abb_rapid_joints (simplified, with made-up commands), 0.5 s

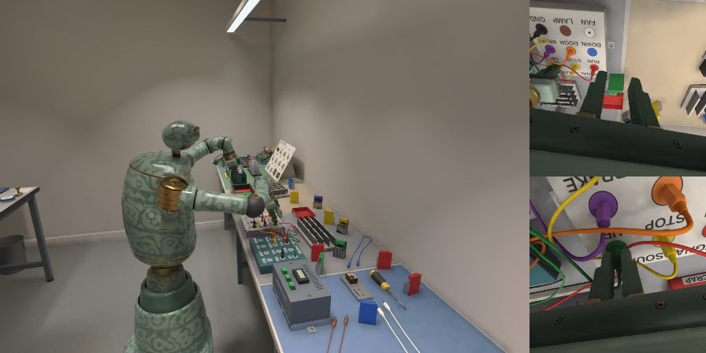R joints 89 8 -86 85 93 -105 109, 555 16 66, 31 1 -95, -1 100 0, 10. L joints 114 60 -78 138 132 -115 106, 402 212 240, 31 -5 -95, 18 98 0, 27. Torso joints 254. Base. Camera 184 -1403 730, 21 94 -28, 98 -22 -1
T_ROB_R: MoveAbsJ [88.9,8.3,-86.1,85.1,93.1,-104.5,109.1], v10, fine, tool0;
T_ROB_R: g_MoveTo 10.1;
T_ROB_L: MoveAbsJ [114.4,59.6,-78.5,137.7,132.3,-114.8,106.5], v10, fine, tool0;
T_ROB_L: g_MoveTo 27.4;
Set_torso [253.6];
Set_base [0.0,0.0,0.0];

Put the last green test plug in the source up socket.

T_ROB_R: MoveAbsJ [89.4,8.6,-86.1,85.7,94.1,-105.1,109.6], v10, fine, tool0;
T_ROB_R: g_MoveTo 27.1;
T_ROB_L: MoveAbsJ [114.6,59.6,-78.4,137.7,132.5,-114.9,106.6], v10, fine, tool0;
Set_base [-0.1,0.0,0.0];
